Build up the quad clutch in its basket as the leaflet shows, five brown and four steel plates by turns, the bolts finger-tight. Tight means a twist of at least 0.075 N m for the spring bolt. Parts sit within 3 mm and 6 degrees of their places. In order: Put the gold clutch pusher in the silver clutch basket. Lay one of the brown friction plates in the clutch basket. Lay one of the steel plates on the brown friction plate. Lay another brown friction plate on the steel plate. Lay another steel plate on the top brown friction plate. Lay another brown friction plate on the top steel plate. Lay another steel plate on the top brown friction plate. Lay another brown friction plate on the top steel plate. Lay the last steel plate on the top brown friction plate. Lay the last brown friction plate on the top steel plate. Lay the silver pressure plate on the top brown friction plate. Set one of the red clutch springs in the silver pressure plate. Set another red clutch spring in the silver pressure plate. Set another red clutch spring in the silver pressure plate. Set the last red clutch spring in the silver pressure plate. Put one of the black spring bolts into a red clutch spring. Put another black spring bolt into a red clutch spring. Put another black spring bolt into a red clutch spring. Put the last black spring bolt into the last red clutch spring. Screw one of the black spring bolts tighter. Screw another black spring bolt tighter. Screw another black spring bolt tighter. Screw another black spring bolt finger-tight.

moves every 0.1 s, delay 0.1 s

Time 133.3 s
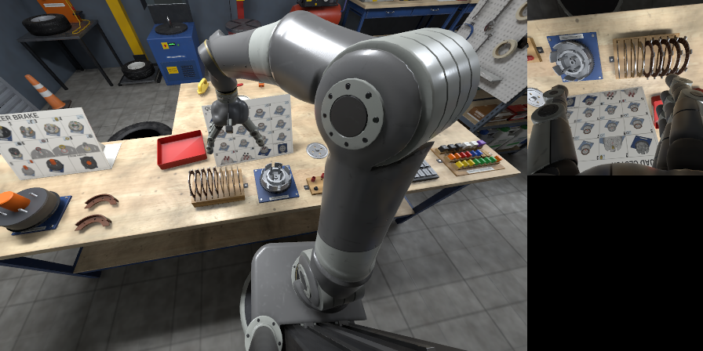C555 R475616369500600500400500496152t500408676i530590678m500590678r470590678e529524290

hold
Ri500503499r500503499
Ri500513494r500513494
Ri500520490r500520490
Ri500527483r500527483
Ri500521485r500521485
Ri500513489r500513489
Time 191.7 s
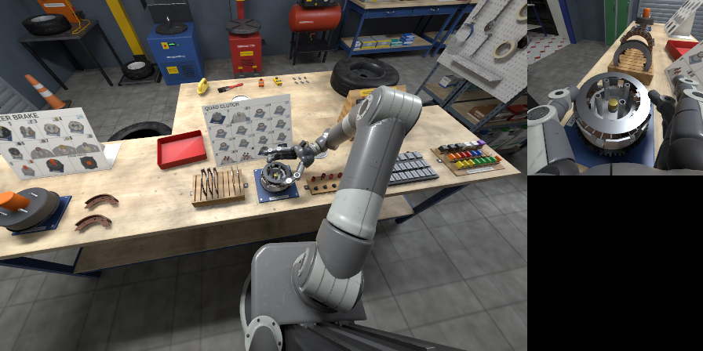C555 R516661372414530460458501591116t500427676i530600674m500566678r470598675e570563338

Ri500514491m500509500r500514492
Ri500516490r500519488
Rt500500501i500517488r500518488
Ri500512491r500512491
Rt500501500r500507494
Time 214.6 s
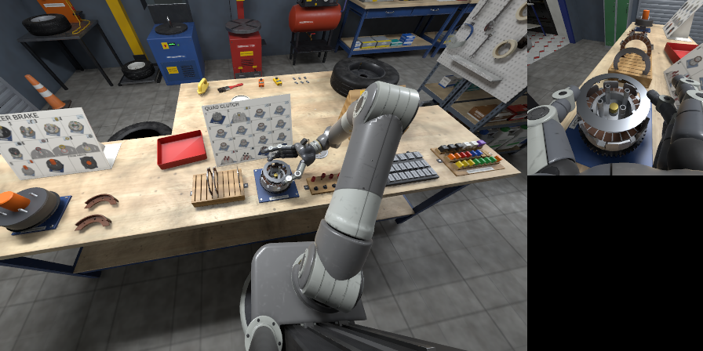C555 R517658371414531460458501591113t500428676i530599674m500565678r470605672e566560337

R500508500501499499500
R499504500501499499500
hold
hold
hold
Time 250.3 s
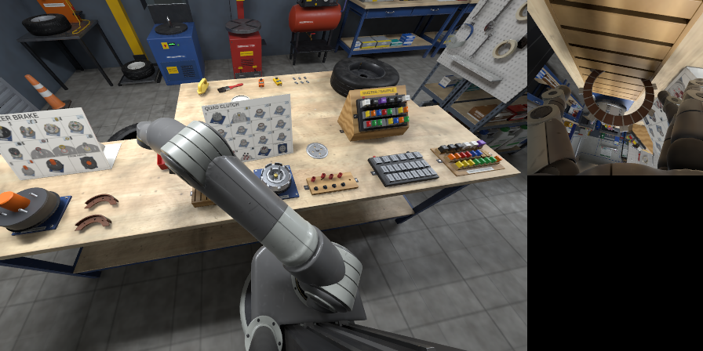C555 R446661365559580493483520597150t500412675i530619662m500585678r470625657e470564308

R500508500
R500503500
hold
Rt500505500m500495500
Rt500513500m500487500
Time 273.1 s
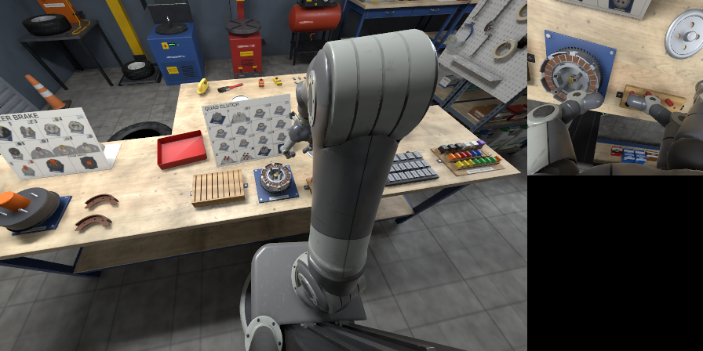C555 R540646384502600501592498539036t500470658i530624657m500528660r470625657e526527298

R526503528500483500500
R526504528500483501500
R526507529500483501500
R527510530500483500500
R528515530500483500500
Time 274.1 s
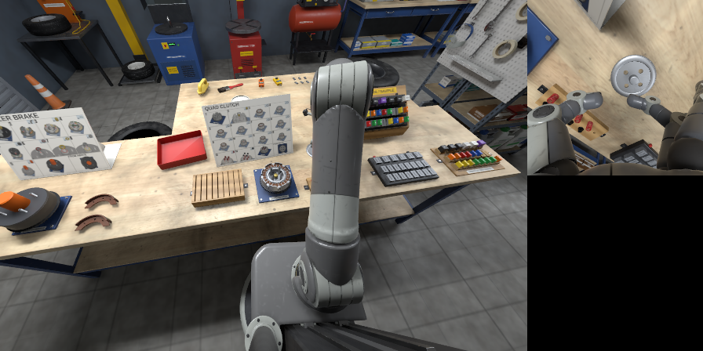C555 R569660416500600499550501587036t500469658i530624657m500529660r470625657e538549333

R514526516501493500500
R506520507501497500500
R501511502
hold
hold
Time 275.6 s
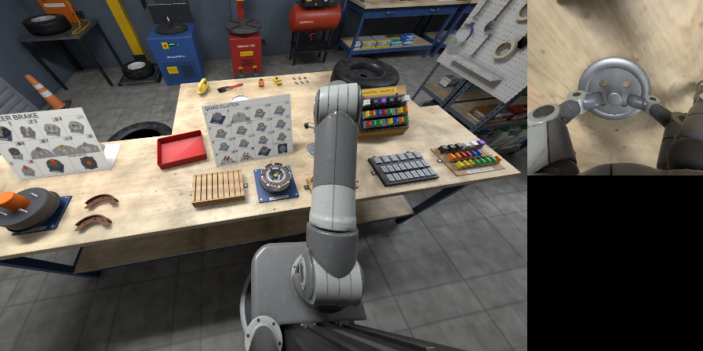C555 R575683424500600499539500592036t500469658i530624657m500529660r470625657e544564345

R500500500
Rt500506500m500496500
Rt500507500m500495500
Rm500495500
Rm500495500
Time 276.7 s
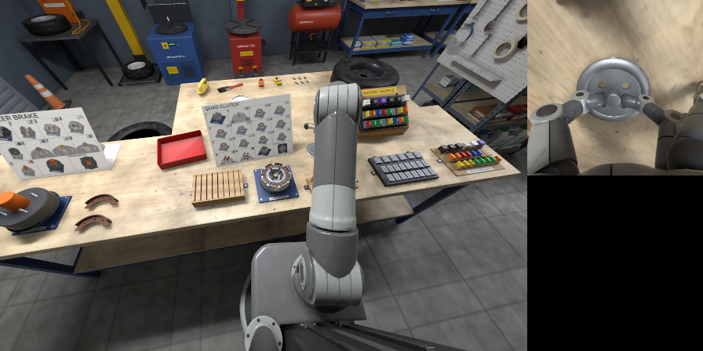C555 R575683424500600500539500592022t500474658i530624657m500519660r470625657e544565345

Rt500505498i500493506r500493506
Rt500505498i500492506m500493497r500492506
Ri500492506r500492506
Ri500492506r500492506
Rt500505498i500492505m500493497r500492505
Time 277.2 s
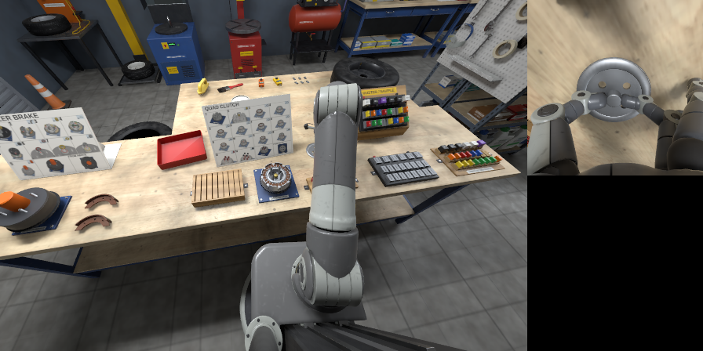C555 R575684424500600500539500592019t500476657i530615665m500518659r470615665e544565345

R500498500i500492505r500492505
R500490499i500492505r500492505
R500481499i500492505m500492497r500492505
R499474499t500505498i500492505r500492504
R498470499
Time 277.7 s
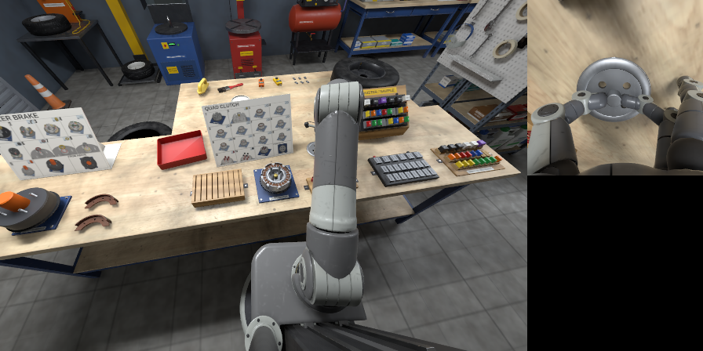C555 R575679424500600500539500592019t500476657i530604672m500518660r470604672e544562344

R496464497500499500500i500496502r500496502
R494458495500498500500r500495502
R492453491500497500500
R489452489499497500500i500499500r500497501
R482456484499496501500
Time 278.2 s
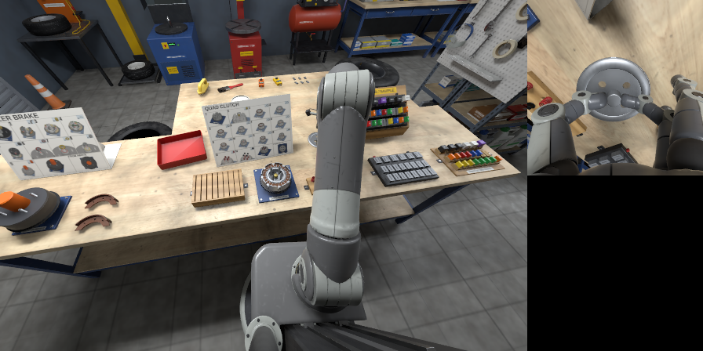C555 R573659422500600501536499593018t500476658i530597676m500518660r470595676e542552335

R475463479499493501500i500498501
R468476472499491500500
R463490468499490500500
R462500466499490500500
R462504466499490500500
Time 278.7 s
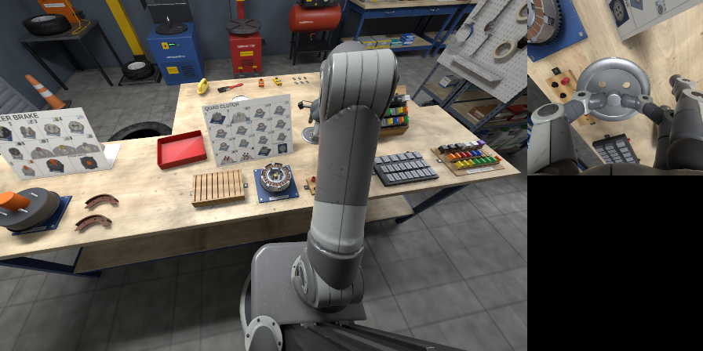C555 R558643409500600501523499597018t500476658i530595676m500518660r470594676e536538319

R461506465499490500500
R461507465499490500500
R462506466499490500500
R462506466499490500500
R461506466500489500500
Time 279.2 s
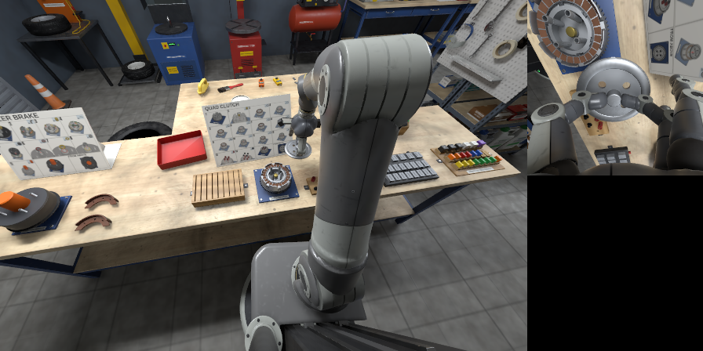C555 R537646390500600500504500600018t500476658i530595676m500518660r470594676e532529304

R462506466500490500500
R464507468499491501500
R468510472499492501500
R480514482499494500500
R491515492
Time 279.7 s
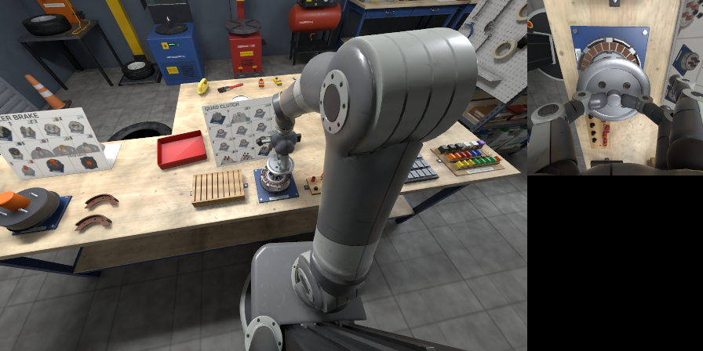C555 R516651372500600500484500599018t500476658i530595676m500518660r470594676e529525292

R498510498
R500503499500500501500
hold
hold
R500501501502499501500
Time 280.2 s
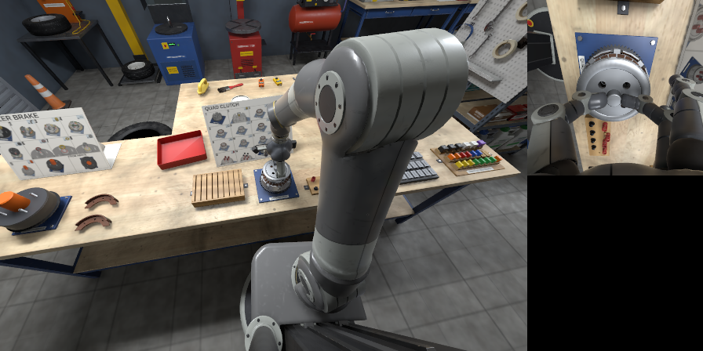C555 R515655370500600500483500599018t500476658i530595677m500518660r470594676e529525293

R500504501504498503500
R501506500
R501508500
R500512500
R500514500
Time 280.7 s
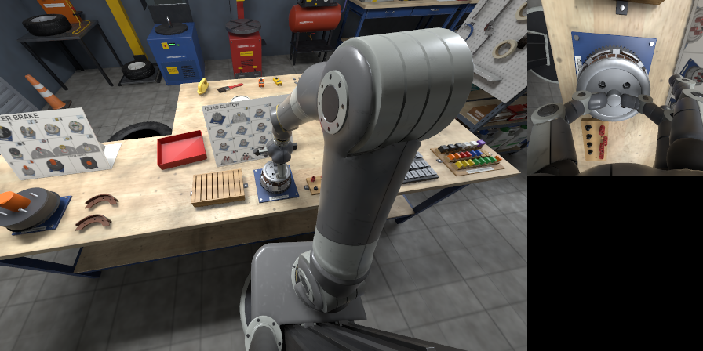C555 R515658371497600503481496598018t500476658i530595677m500518660r470594676e529525293

R500515500
R500513500
R500507500
hold
hold
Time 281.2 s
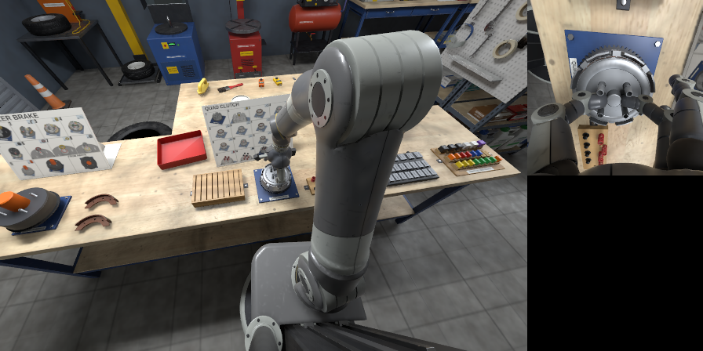C555 R515665371497600503481496598018t500476658i530595677m500518660r470594676e528527298

R500500500t500504499m500494497
Rt500501500m500498499
Rt500499500m500501500
Rt500498500m500502500
Rt500496500m500503500
Rt500495500m500504500
Rt500495500i500514492m500506500r500514493
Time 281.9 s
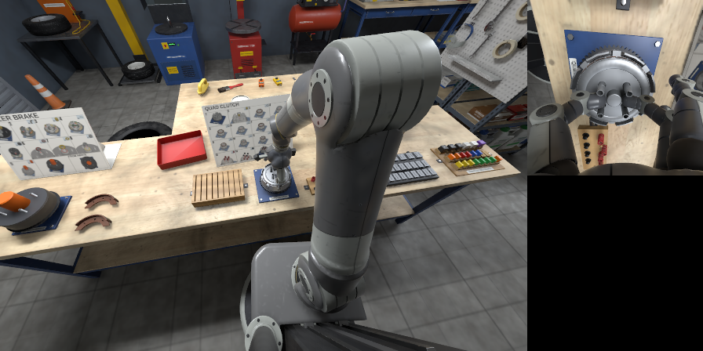C555 R515665371497600504481496598024t500473658i530595677m500521661r470594676e528527298

Rt500498500i500517491r500520489
Ri500519489r500522486
Rt500501500i500514490r500516489
Ri500507494r500511492
Ri500505496r500506495
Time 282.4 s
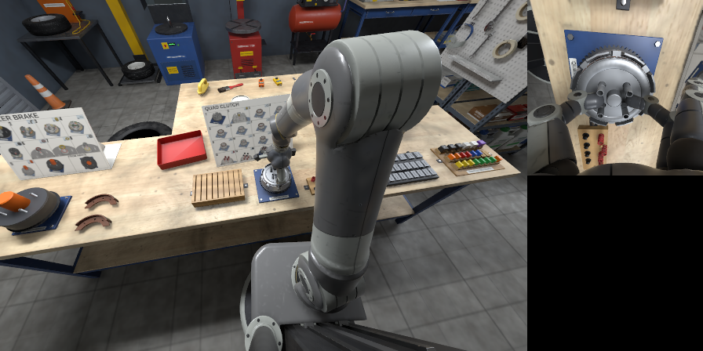C555 R515665371497600504481496598032t500471658i530616664m500526661r470622660e528527298

Ri500505496
Rr500502498
Ri500505496r500504497
R500498500i500504496
R500488500r500502498
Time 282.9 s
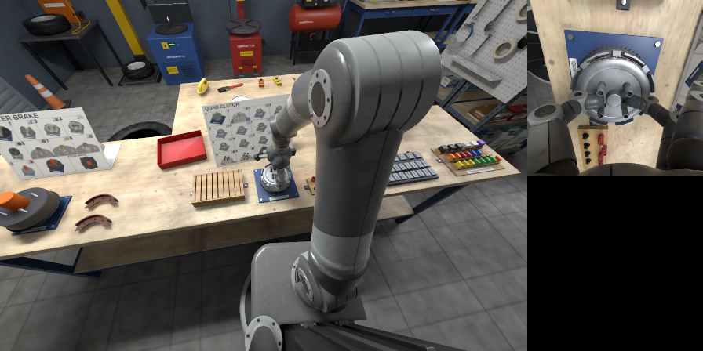C555 R515665371497600503481496598032t500471658i530621660m500526661r470623658e528527298

R501475500i500503497m500499499
R507465499500503500500t500502499i500503497m500496498r500498502
R514464500500507500500t500500501i500504496m500499499r500499500
R524478501499512500500t500502500i500504497m500497499r500499501
R533495501498517500500t500501501i500505496m500501501r500501499
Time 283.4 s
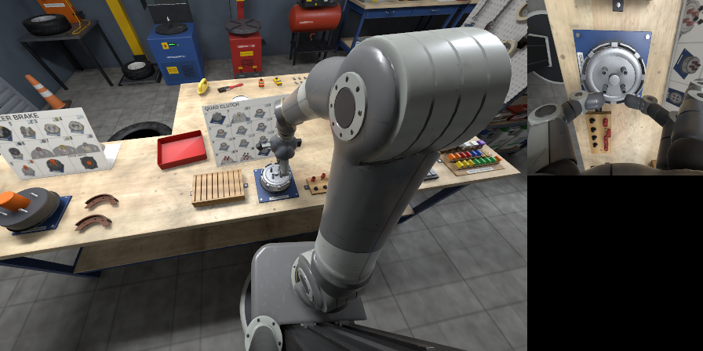C555 R519650371497600505489495599029t500472658i530620661m500524659r470623658e531524289

R537508501498519499500t500501500i500505496
R537514500498519499500i500502498
R537517500499518499500
R537519501499518499500
R537519501499519500500e499506518
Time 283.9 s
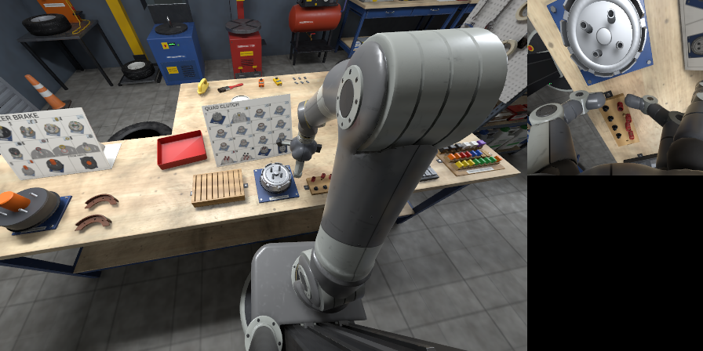C555 R541657371499600502527499596029t500473658i530625657m500525660r470624657e534525294

R537519501499519500500
R536519501499518499500
R535519500500517499500
R524519500500512499500
R512518500500506499500
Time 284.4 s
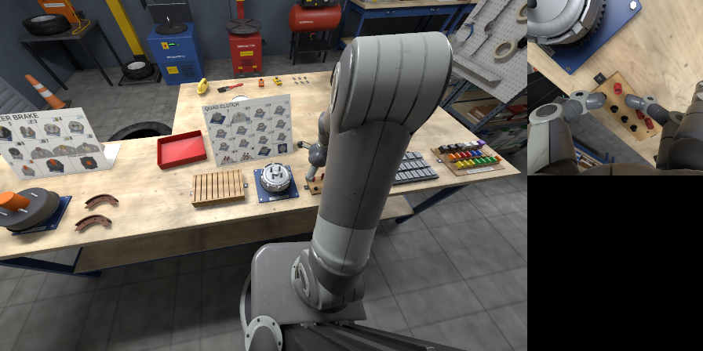C555 R558667371499600500555500583029t500473658i530625657m500525660r470624657e535528303

R504511500
hold
R500500499500500500500
hold
R500501501
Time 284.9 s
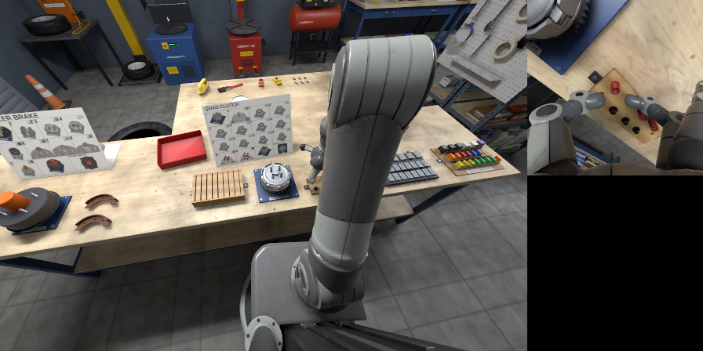C555 R560671371500600500558500582029t500473658i530625657m500525660r470624657e535530307

R500508501
R500516501
R500518501
R500515500
R500509499
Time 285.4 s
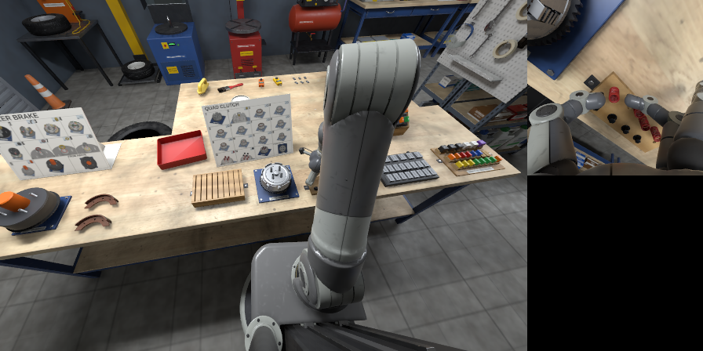C555 R560678372500600500558500582029t500473658i530625657m500525660r470624657e535533313

hold
hold
Rt500504500m500496500
Rt500505500m500495500
Rm500495500
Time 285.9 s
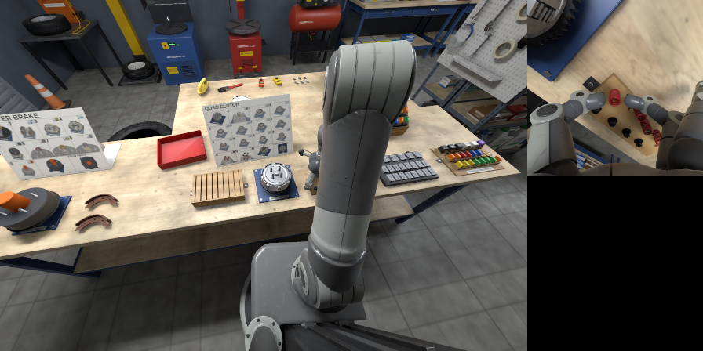C555 R560679371500600500558500582023t500476658i530625657m500522660r470624657e535534313

Rt500504500m500495500
Rm500495500
Rt500503500m500495500
Rt500499499m500499499
Rt500501499i500496504m500497498r500496503
Ri500493506r500493506
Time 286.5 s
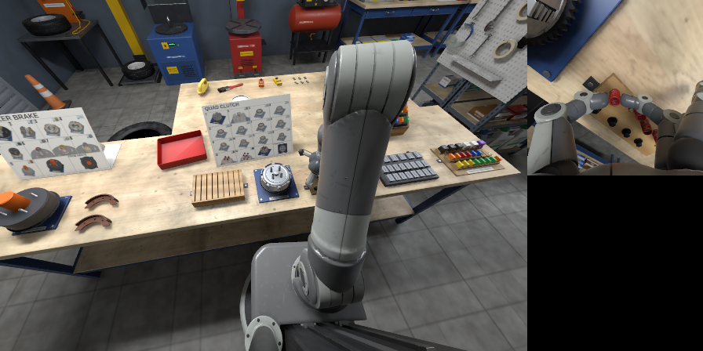C555 R560679371500600500558500582016t500479658i530625657m500517661r470624657e535534313

Rt500503499i500493506m500496498r500492506
Ri500493506r500492506
Ri500493505r500492506
Ri500495503r500493505
R500498500r500493505
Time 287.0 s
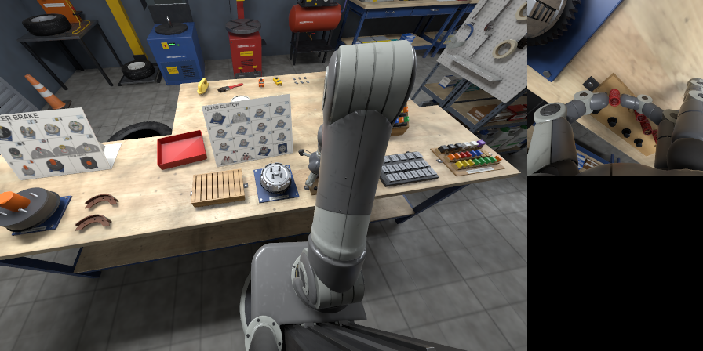C555 R560679371500600500558500582015t500479658i530615665m500517660r470613666e535534313

R500490500i500495503r500494503
R499481500i500493504r500496502
R496476500
R491476501
R480477502
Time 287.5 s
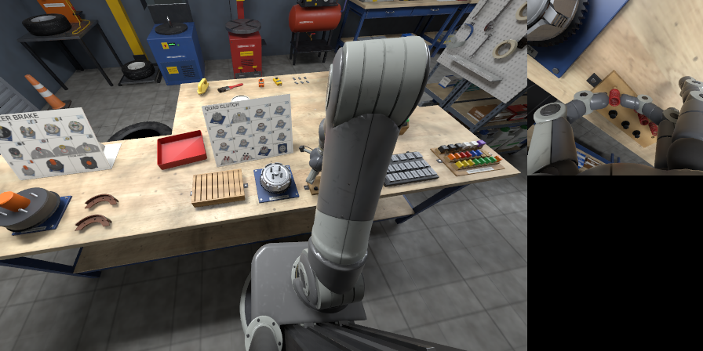C555 R560671372500600500558500581015t500479658i530606670m500517660r470605671e535531308

R468478502
R460479502
R456479502
R455479502
R455479503
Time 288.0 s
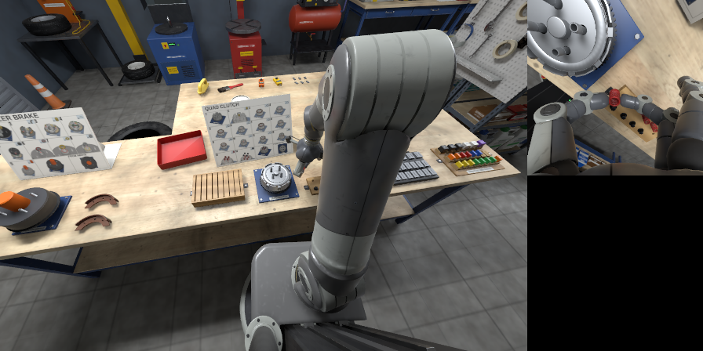C555 R539658373500600500558500581015t500479658i530605671m500517660r470605671e530526296

R454481503
R454485503
R455492503
R459501502
R474510501
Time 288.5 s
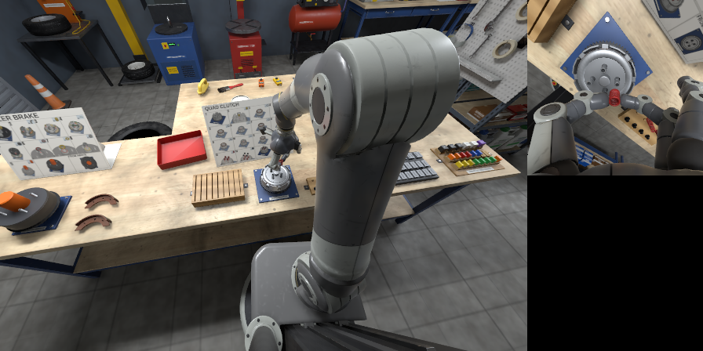C555 R517650374500600500558500581015t500479658i530605671m500517660r470605671e526525293

R488514500
R497509501
R500503500
hold
hold
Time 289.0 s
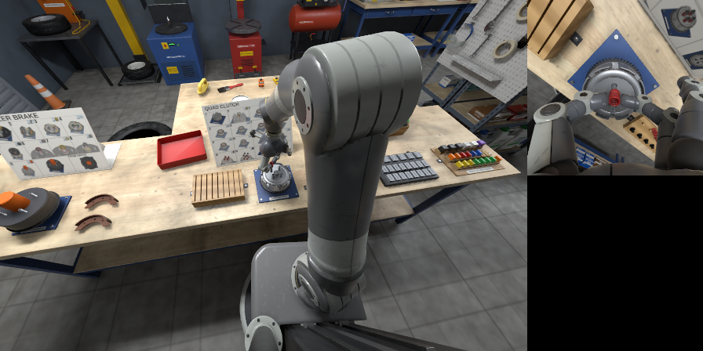C555 R509655374500600500558500582015t500479658i530605671m500517660r470605671e523527296

R501504499
R501508499500500501500
R501511499
R500513500
R500514500
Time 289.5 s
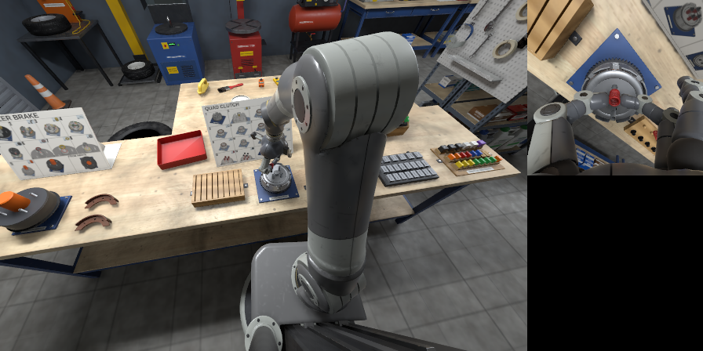C555 R509658374499600500558501582015t500479658i530605671m500517660r470605671e522528297

R500514500
R500508500
hold
R500500499
hold
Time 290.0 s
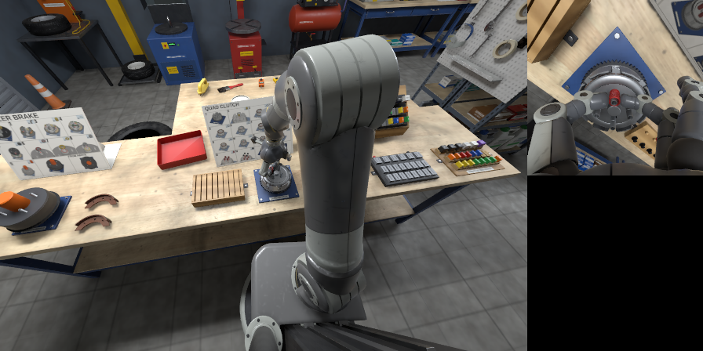C555 R509663374499600500558501582015t500479658i530605671m500517660r470605671e521529300

Rt500502499m500497499
Rt500501500m500499500
Rt500499500m500501500
Rt500497500m500502500
Rt500496500m500503500
Rt500495500m500504500
Rt500497500i500509494m500505500r500509494
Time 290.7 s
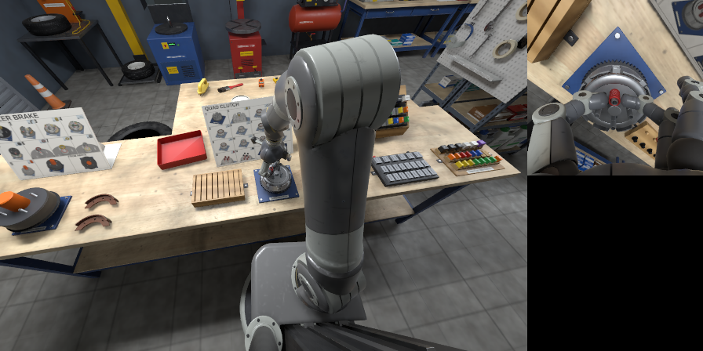C555 R509663374499600500558501582020t500476658i530605671m500520660r470605671e521529300

Ri500513492r500513492
Ri500512492r500512492
Ri500510492r500510492
Ri500507494r500507494
hold
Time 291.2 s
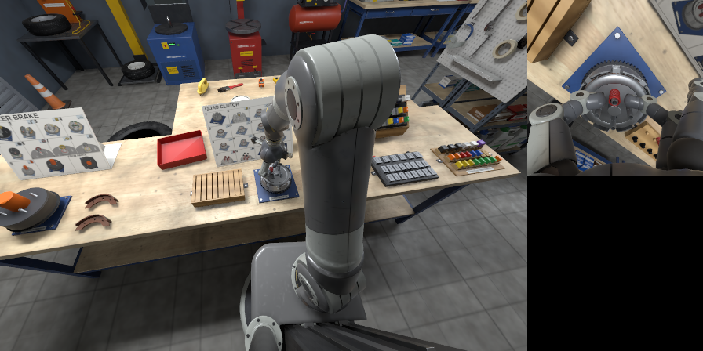C555 R509663374499600500558501582027t500473658i530620660m500524660r470620660e521529300

Rr500503498
hold
Ri500501499
R500498500
R500489500
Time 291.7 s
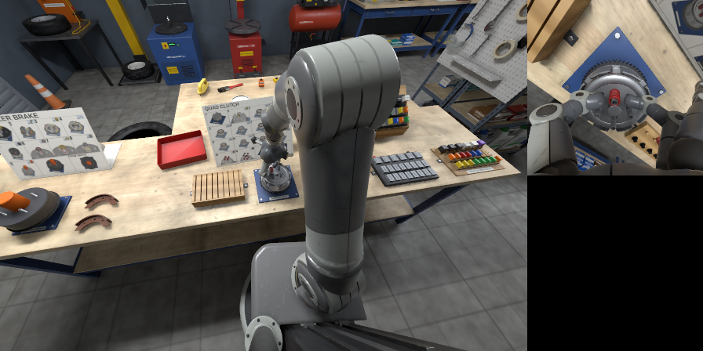C555 R509663374499600500558501582027t500473658i530624657m500524660r470625657e521529300

R502478500t500499500m500501500
R510470501500496500500
R520468502500492500500
R531479502499488500500
R540494501499485499500
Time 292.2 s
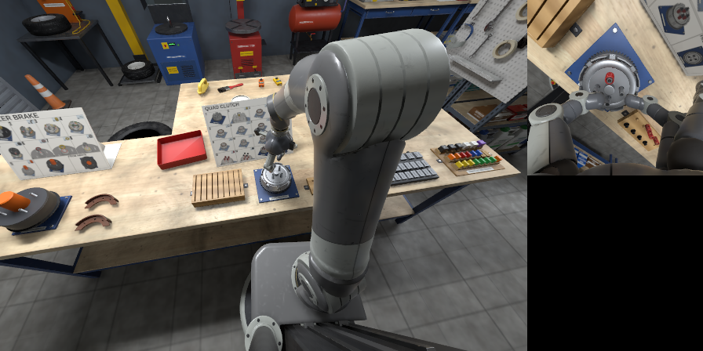C555 R515650374499600500551500586029t500473658i530625657m500525660r470625657e526526294

R544506502500483499500
R544511502500483500500
R544514502500483500500
R544515502500483499500
R544516502500483499500
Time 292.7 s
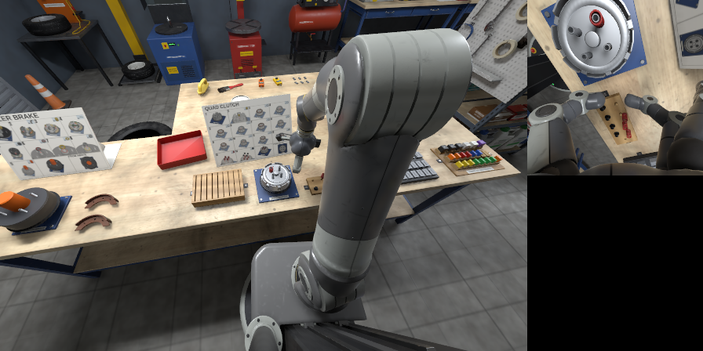C555 R539654375499600500520501598029t500473658i530625657m500525660r470625657e532526296

R544516501500483500500
R544516502500483500500
R543516502500483499500
R541516502501484499500
R538516501501485500500
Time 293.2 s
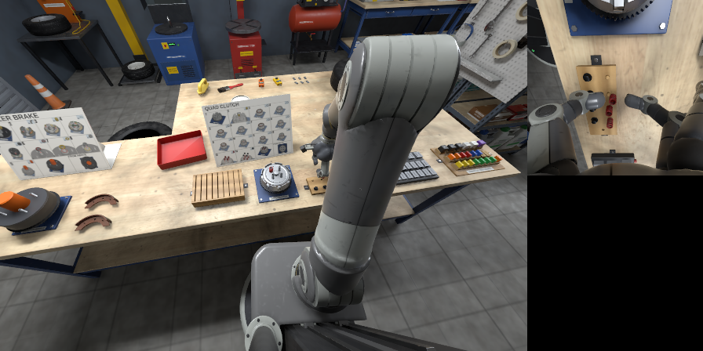C555 R563663376500600499487501599029t500473658i530625657m500525660r470625657e539529305

R526516500500490500500
R512516500500496499500
R503510501
hold
hold
